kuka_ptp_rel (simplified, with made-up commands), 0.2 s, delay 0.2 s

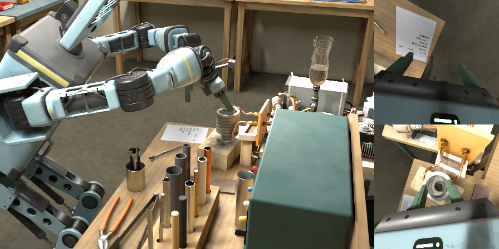R joints 139 6 -94 71 80 -70 -131, 675 39 204, 49 17 -86, 33 -94 0, 47. L joints 128 54 -83 105 93 -98 51, 522 284 137, 0 0 -100, 0 100 0, 110. Torso joints 257. Base. Camera 660 -1429 865, -8 89 -45, 100 9 1

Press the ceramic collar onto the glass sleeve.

R: PTP_REL {A1 0.20, A2 0.13, A3 0.22, A4 0.04, A5 0.17, A6 -0.28, A7 -0.16}
R: GRIP(68.2)
